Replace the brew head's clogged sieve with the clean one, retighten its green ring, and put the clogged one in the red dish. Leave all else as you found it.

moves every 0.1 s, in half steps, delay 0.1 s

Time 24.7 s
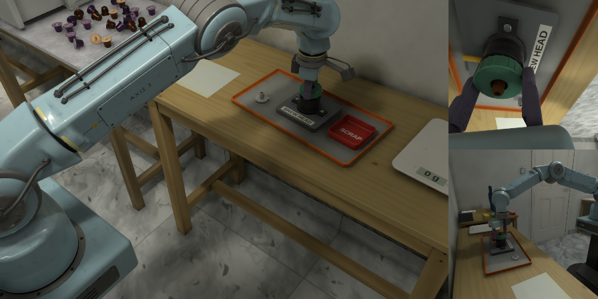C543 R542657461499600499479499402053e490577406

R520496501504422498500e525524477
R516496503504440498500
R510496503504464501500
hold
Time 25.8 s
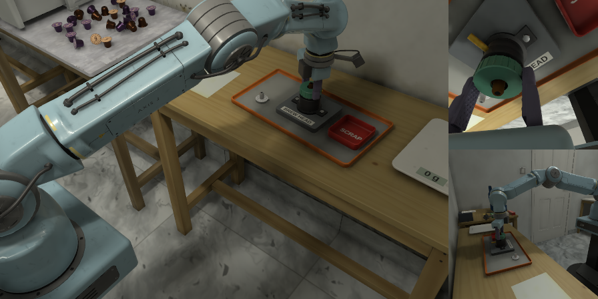C543 R546656461500600498527498404053e493582404

hold
hold
hold
R501500498
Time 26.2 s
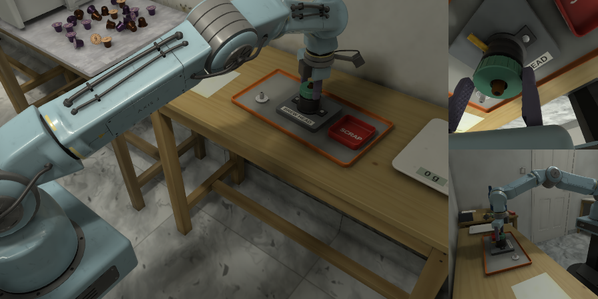C543 R546656461500600498527498404063e493582404

R501498496503502500500
R498496493503512500500
R494498492503530500500
R486500498502554501500e489476504
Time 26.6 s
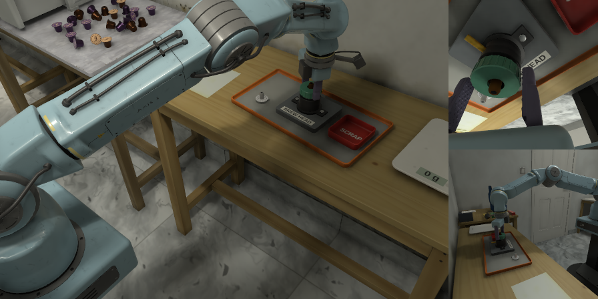C543 R545656459500600500516500401063e493579402

R479500500499576502500e472468521
R475500505497590500500e469470527
R475498508500596500500e473472522
R477500512500598500500e476482522
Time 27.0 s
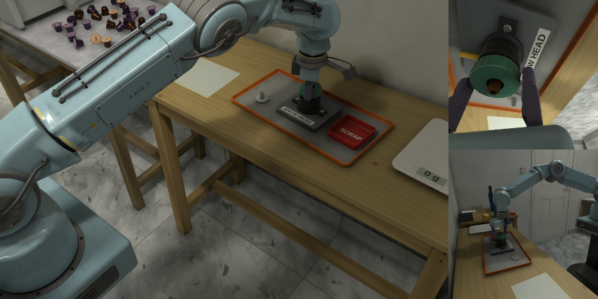C543 R540656460500600500453500412063e487573407

R479500519499602502500
R482500524499604502500
R488500526498604499500
R492500528498608499500
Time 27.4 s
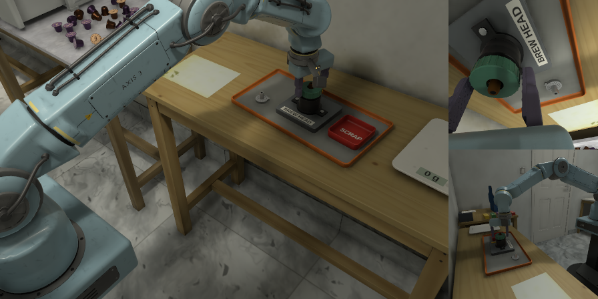C543 R536656465500600500404500471063e482573413

R498500530499608502500
R505500528499608502500
R511502528499608502500
R516502524500612500500
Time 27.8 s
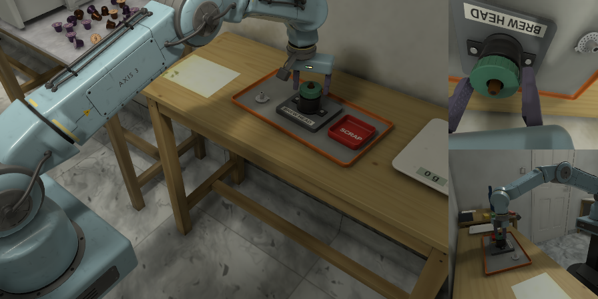C543 R537656471500600500414500551063e479580420

R522502521500612500500
R524500518504606498500
R528500511505604497500
R529498503507602498500
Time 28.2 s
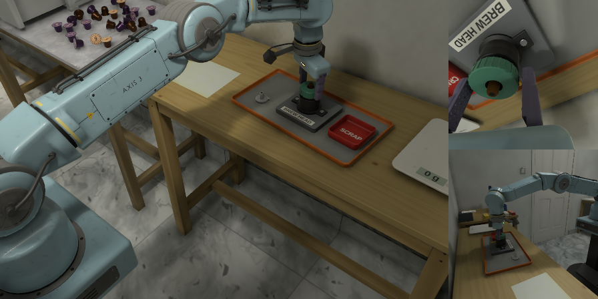C543 R542656475502600502480498598063e480590422

R528500501510600498500
R529496493510602498500
R526496488509602502500
R526500482507606504500
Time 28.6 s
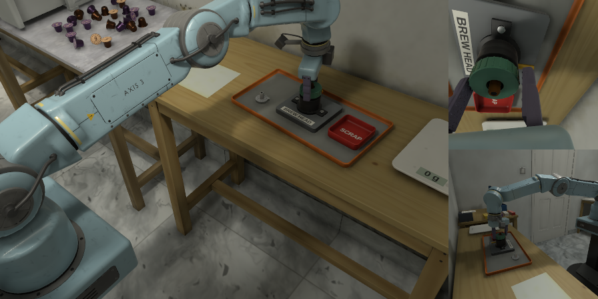C543 R548655474507600506554491584063e481593421

R521502478506606505500
R514500475503608508500
R509502471502610510500
R505504470501608511500
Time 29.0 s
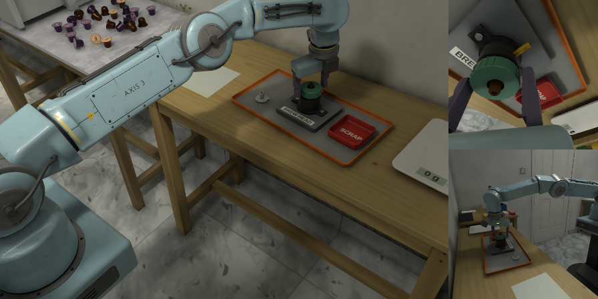C543 R552656468506600504598494516063e483593420

R496502471499608510500
R491502471498608509500
R485500474496610507500
R483502477498608506500
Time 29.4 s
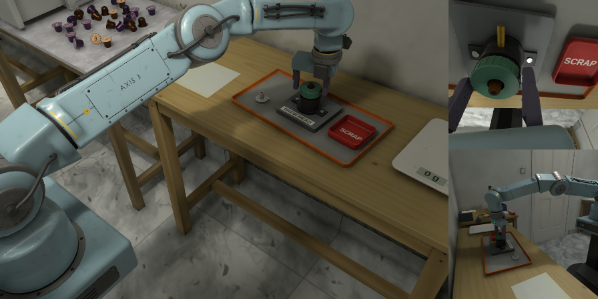C543 R550656462501600500579500438063e480590422

R477502483499608504500
R474498488499600502497
R478500495498578499497
R486500501500550500500
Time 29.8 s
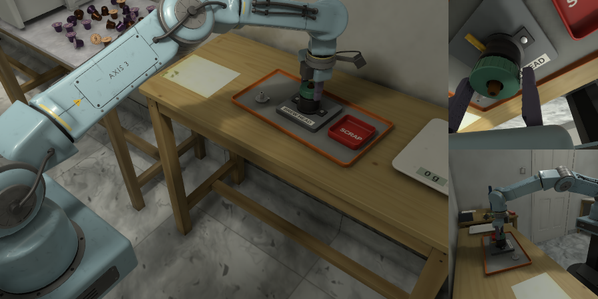C543 R545656460500600500518500402060e473585427

R494500500500524500500
hold
hold
hold
hold
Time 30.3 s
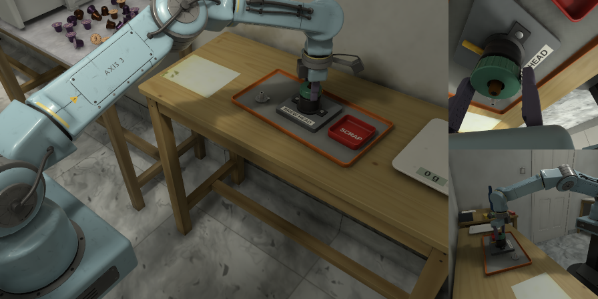C543 R544656460500600500507500400060e472585427

hold
R499500504
R499500507500500500486
hold
hold
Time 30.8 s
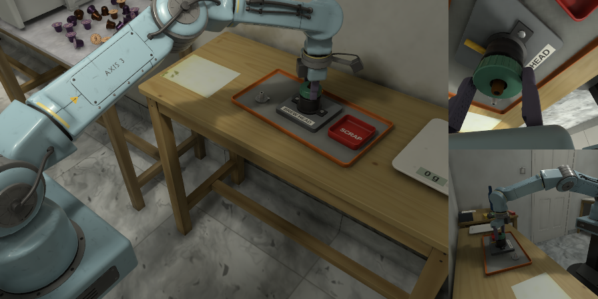C543 R544656460500600500507500400053e472585427

hold
R502500501500496500500
R504500501500480500500
R510500503500458500490
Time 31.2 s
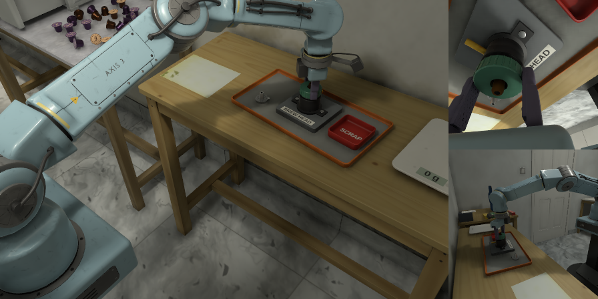C543 R545656460500600500514500401053e473585427

R516500506500428500500
R521500510501404498500
R520500517501394498500
R517500520503392497500
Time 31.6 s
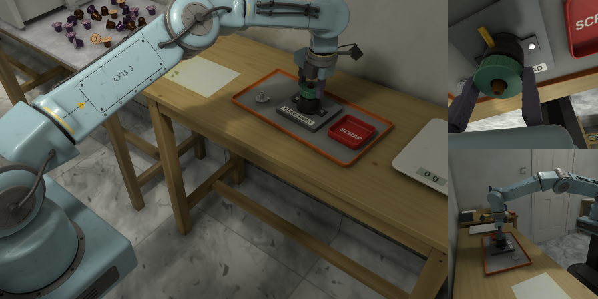C543 R549656462500600500572500430053e479589423

R513498524504390495500
R509498526504390493500
R504498527503392490500
R498496527502392488500
